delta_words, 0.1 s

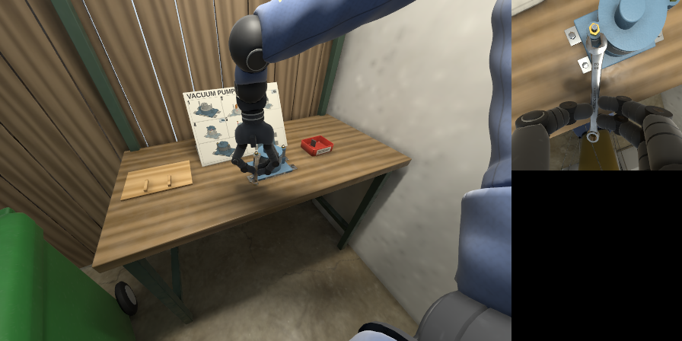R 4 377 457, 6 100 -1, 100 -6 -6, 5, tips 0 -17 160, 15 10 159, -15 10 159. Base. Head -13 39. Camera 473, 0 63 77, 100 0 0

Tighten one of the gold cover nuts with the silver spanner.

R right 0 close 5t500503497i500498499m500497498 B500500500
